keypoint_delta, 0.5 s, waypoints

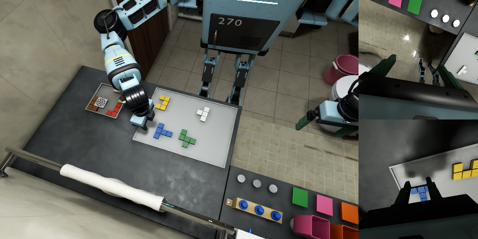R -159 741 350, 0 100 1, 33 -1 95, 40. L 423 551 231, 0 100 0, -98 0 21, 110. Base. Camera 803, -2 90 44, 100 2 0

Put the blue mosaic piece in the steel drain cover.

R570513474501499499502500499 L500500500 B500500500
